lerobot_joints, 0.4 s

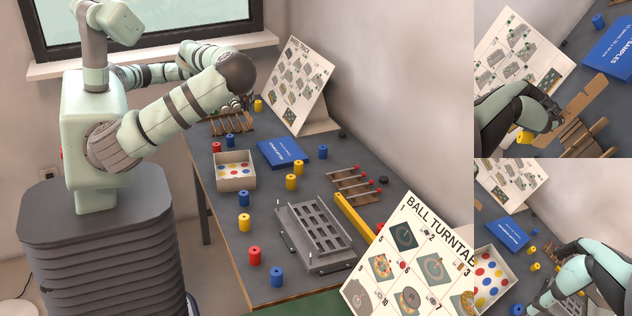R joints 122 40 -80 120 -135 108 -107, 404 24 1071, 0 0 -100, 100 0 0, 81, tips 13 -10 103, 18 89 104, 3 90 105. L joints 34 68 -21 98 78 -72 43, 557 384 882, 1 1 -100, -100 9 -1, 0, tips 13 -33 104, 17 -44 106, 3 -44 105. Torso joints 217. Base. Camera 111 -1150 1648, 21 82 -53, 96 -29 -6
{"right_j1.pos": 122.3, "right_j2.pos": 40.0, "right_j3.pos": -79.8, "right_j4.pos": 120.0, "right_j5.pos": -135.3, "right_j6.pos": 107.6, "right_j7.pos": -106.9, "right_grip.pos": 100, "right_thumb_x.pos": 12.6, "right_thumb_y.pos": -10.3, "right_thumb_z.pos": 103.3, "right_index_x.pos": 17.8, "right_index_y.pos": 89.0, "right_index_z.pos": 104.3, "right_middle_x.pos": 3.4, "right_middle_y.pos": 89.6, "right_middle_z.pos": 105.3, "left_j1.pos": 34.2, "left_j2.pos": 68.4, "left_j3.pos": -21.2, "left_j4.pos": 98.3, "left_j5.pos": 77.7, "left_j6.pos": -72.0, "left_j7.pos": 42.9, "left_grip.pos": 0, "left_thumb_x.pos": 13.1, "left_thumb_y.pos": -32.9, "left_thumb_z.pos": 103.7, "left_index_x.pos": 17.4, "left_index_y.pos": -44.2, "left_index_z.pos": 105.5, "left_middle_x.pos": 3.3, "left_middle_y.pos": -44.0, "left_middle_z.pos": 105.0, "t1.pos": 217.2, "forward.pos": 0.0, "left.pos": 0.0, "turn_left.pos": 0.0}

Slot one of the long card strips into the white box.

{"right_j1.pos": 122.8, "right_j2.pos": 40.2, "right_j3.pos": -79.6, "right_j4.pos": 119.9, "right_j5.pos": -135.0, "right_j6.pos": 107.8, "right_j7.pos": -107.2, "right_grip.pos": 100, "right_thumb_x.pos": 12.6, "right_thumb_y.pos": -10.3, "right_thumb_z.pos": 103.3, "right_index_x.pos": 17.8, "right_index_y.pos": 89.0, "right_index_z.pos": 104.3, "right_middle_x.pos": 3.4, "right_middle_y.pos": 89.6, "right_middle_z.pos": 105.3, "left_j1.pos": 34.5, "left_j2.pos": 65.3, "left_j3.pos": -24.9, "left_j4.pos": 115.2, "left_j5.pos": 70.5, "left_j6.pos": -81.5, "left_j7.pos": 62.4, "left_grip.pos": 0, "left_thumb_x.pos": 13.7, "left_thumb_y.pos": -39.3, "left_thumb_z.pos": 101.5, "left_index_x.pos": 16.9, "left_index_y.pos": -40.6, "left_index_z.pos": 103.5, "left_middle_x.pos": 3.5, "left_middle_y.pos": -41.8, "left_middle_z.pos": 104.0, "t1.pos": 214.5, "forward.pos": -0.1, "left.pos": 0.0, "turn_left.pos": 0.0}
